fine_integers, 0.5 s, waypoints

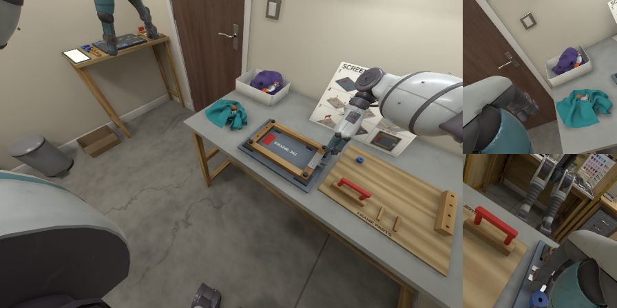R 783 -140 89, 1 1 -100, -96 27 -1, 17, tips 22 38 153, 34 76 155, 9 75 154. L 541 517 445, 0 0 -100, -100 0 0, 119, tips 21 13 152, 30 -130 154, 6 -130 154. Base. Camera 198 35 601, 55 29 -78, 46 -89 0
78258,-13972,8948,-18822,24940,79,1733,2158,3776,15311,3414,7586,15497,861,7511,15407,54110,51693,44507,22220,-22205,-8,11900,2136,1350,15194,2991,-12958,15360,574,-13009,15449,0,0,0

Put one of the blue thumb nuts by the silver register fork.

75731,-10471,8506,-25517,18152,-12,235,2259,4977,15008,3279,6818,15276,839,7019,15209,54076,51717,44549,22224,-22210,16,11900,2136,1350,15194,2991,-12958,15360,574,-13009,15449,18,9,4
